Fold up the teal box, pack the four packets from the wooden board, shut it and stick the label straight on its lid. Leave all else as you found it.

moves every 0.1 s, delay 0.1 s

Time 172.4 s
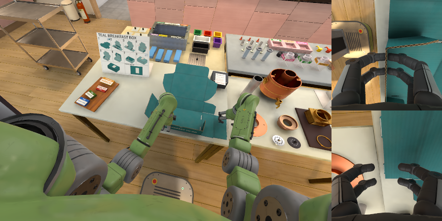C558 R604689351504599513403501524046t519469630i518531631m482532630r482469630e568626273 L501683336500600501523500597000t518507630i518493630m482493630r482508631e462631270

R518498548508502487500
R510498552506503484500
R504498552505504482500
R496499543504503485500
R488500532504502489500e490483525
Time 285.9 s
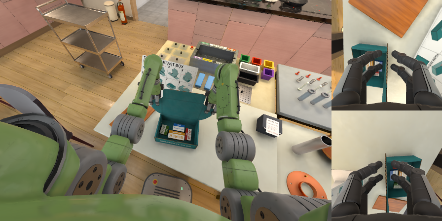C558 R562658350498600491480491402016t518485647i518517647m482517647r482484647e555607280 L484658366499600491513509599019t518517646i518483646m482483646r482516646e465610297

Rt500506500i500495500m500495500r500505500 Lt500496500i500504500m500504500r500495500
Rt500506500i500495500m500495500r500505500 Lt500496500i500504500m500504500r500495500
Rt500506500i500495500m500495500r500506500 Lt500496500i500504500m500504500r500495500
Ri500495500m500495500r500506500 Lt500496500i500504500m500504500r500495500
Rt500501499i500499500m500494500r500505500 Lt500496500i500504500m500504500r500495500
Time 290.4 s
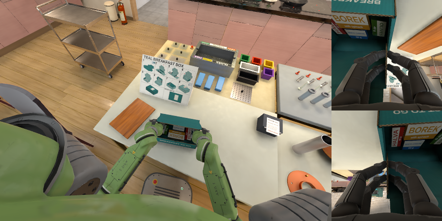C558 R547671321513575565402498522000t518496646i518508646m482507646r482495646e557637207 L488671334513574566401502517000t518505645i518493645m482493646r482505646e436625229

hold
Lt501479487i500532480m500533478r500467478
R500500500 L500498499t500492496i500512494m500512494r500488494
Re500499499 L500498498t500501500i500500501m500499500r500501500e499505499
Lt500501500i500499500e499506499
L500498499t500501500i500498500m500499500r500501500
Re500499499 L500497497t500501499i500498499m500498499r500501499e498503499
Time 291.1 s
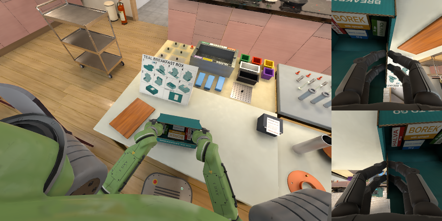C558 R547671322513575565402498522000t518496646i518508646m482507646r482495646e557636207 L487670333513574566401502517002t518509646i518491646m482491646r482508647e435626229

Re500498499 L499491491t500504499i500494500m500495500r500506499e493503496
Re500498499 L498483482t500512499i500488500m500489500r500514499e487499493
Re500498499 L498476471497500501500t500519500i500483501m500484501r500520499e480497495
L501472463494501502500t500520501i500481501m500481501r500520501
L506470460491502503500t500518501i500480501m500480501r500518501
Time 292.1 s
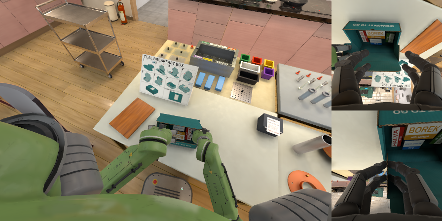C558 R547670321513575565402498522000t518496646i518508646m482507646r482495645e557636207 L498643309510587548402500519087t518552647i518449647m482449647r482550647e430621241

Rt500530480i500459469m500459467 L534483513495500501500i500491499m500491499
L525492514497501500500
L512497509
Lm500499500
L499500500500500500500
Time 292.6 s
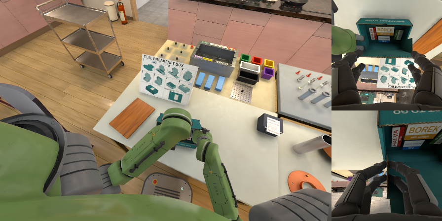C558 R547670321513575565402498522000t518496646i518508646m482507646r482495645e557636207 L511637314508591542402500520110t518563647i518437647m482437647r482563647e449617252

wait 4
R500501501
hold
hold
R500500500t500523486i500467478m500467477r500531479e500499500 L500506502e501507500
Rt500508496i500487494m500487494r500512494e501499499 L500513505e502512501
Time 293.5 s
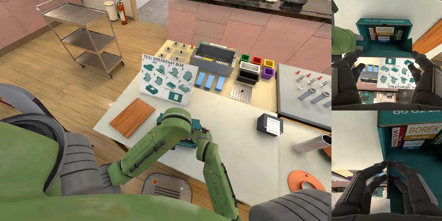C558 R547670322513575565402498522000t518496646i518508646m482507646r482495646e557635207 L511638315508591542402500520110t518563647i518437646m482437647r482563647e449618253

R499499499t500499500i500500501m500500501r500499500e500499499 L500515506e502513501
Rt500499500i500501500m500501500 L500515506
R498499499t500499500i500502500m500501500r500499500 L500514506
R498499498500501500500t500499499i500502499m500502499r500499499 L500513505
R498499498t500495499i500506499m500505499r500495499 L500508503
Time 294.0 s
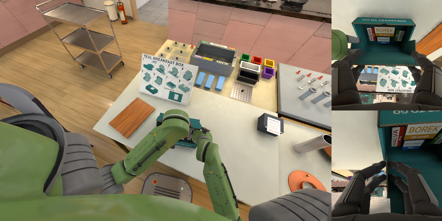C558 R546669321513574566403498522002t518492647i518509646m482509647r482492646e557634207 L511645318508591541402500520110t518563647i518437646m482437647r482563647e450622253

R498497497t500488499i500511500m500512499r500488500
R498490491t500484499i500513501m500513500r500486501
R499484483499500500500t500488500i500509501m500509501r500490501 Lr500500499
R507484478493497498500t500496501
R518489477484494496500r500498500e486495499
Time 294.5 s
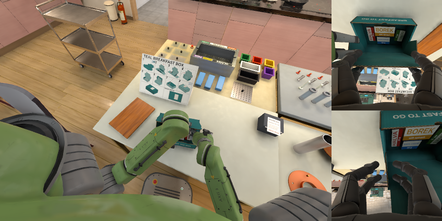C558 R546665316513576564402498522031t518475646i518522646m482522646r482478647e559633204 L512646318508591542402500520110t518563647i518437646m482437647r482563647e450623253

R529498480476491495500t500502500e473502517
R537507488471487494500
R537511507475480497500
R534512526481474500500
R530512540486472502500 Lr500500501
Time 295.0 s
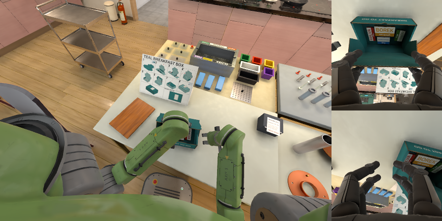C558 R565669313505596528401509487030t518477646i518523646m482523647r482477647e548632224 L512647318508591542402500520110t518563647i518437646m482437647r482563646e450623253

R525511546490471504500
R518510549494469505500
R511510550496468505500
R499509550499468504500
R489509549502469503500 L499501497r500499500
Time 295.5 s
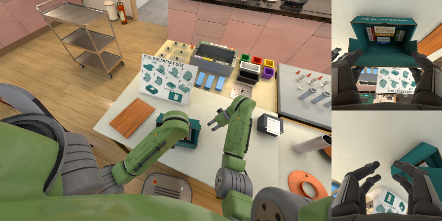C558 R571675339484598512425496434030t518477646i518523646m482523647r482477647e558627259 L511647318508591542402499520110t518563647i518437646m482437647r482564647e449623252

R481509549503470503500 L497506491498501500500
R477509547504471503500 L496512484496501500500
R470510542504473503500 L495518479494500501500
R463511535504478502500 L494522477493500502500r500499500
R456511525504485501500 L494524477492500502500
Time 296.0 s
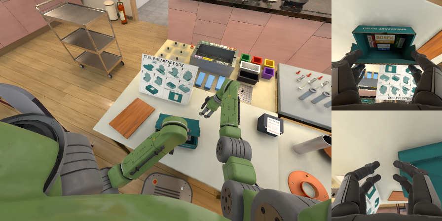C558 R558680363474596505468496405030t518477646i518523646m482523647r482477647e559619284 L510654310507594534402500520110t518563647i518437646m482437647r482563647e444623249

R450511515503491500500 L495526477491500501500
R447511509503495500500 L496528479492500501500
R449511507503497500500 L496529482492500502500
R459509505502498500500 L497530485492500502500
R469506504501498500500 L498530488493500501500m500501500r500501500
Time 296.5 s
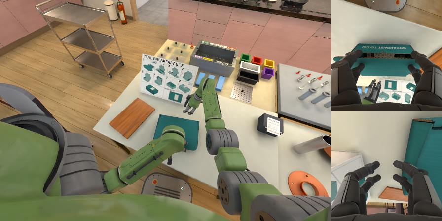C558 R534686369473596505478499402030t518477646i518523646m482523647r482477647e551619288 L508668300504598521402500520110t518563647i518437646m482436647r482563647e441623247

R484504502 L498527490495500501500
R495501500 L499522492496500501500
L500513495
hold
Lr500499500
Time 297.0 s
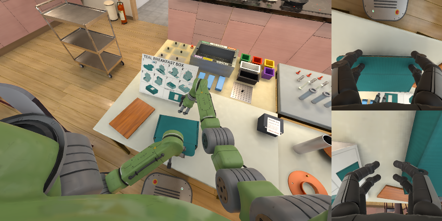C558 R528687370473596505479500402030t518477646i518523646m482523647r482477647e548619290 L507680296503599514402500520110t518563647i518437646m482437646r482564647e440626247

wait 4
R501499498
hold
hold
hold
R499500495e500498501 L498508495e498512499
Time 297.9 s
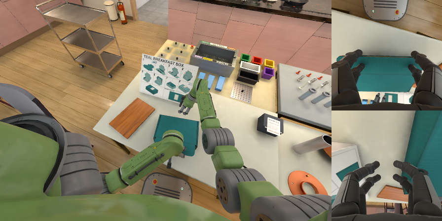C558 R528687370473596505479500402030t518477646i518523646m482523647r482477647e548619289 L507680296503599514402500520110t518563647i518437646m482437646r482563647e440626247

R497502491e499503493 L497517492e497511499
R496502489e499504495 L498520490e493508498
R497501490e499506491 L497521489e496503499
R498502490e500504495 L498521493e496505499
R498503490500499500500 L499521496
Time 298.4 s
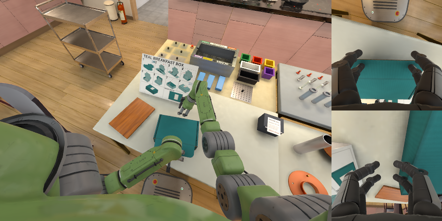C558 R527688365473596505479500402030t518477646i518523646m482523647r482477647e547621285 L506688292503599514402500520110t518563647i518437646m482436646r482563647e437629246

L500522499
R499501498 L500523501
R500500500 L500521502
L500518503m500501501
L500511504
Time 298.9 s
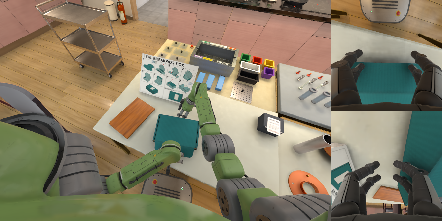C558 R526688364473596505480500402030t518477646i518523646m482523647r482477647e547621284 L506698293503599514402500520110t518563647i518437646m482436646r482564646e437632246

L502502505
Ri500503501 L502496507
L503490509m500502500
Ri500507501 L504484512r500499501
Ri500509502 L504479514
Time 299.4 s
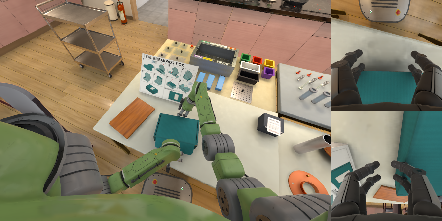C558 R526688364473596505480500402023t518477646i518516645m482523647r482477647e547621284 L506699296503599514402500520110t518563647i518437646m482437647r482564646e440632246

Ri500512502 L504476516r500498501
Ri500514503 L504476515
Ri500515503 L504477515
Ri500516503 L504478515m500500501r500498500
Ri500517503 L505482517500499500500
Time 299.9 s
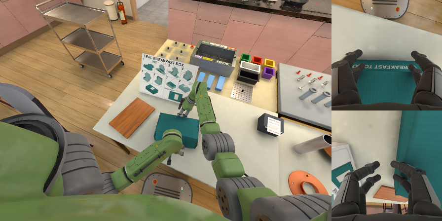C558 R526687364473596505481500402024t518477646i518517645m482523647r482477647e547620284 L508687303503599514402500520110t518563647i518437646m482438647r482564647e445630248

Ri500517503 L505488519499499500500r500498500
Ri500517502 L504496518m500500499
Ri500516502 L503504515499500500500m500500499
L503510509
L501512504
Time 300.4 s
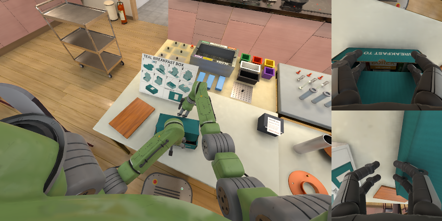C558 R526687364473596505481500402031t518477646i518524647m482523647r482477647e547620284 L510685311503599512402500521110t518563647i518437646m482437646r482562647e451631253

L500508501
Ri500511501 L500503500r500501500
hold
Ri500510501
R499502496
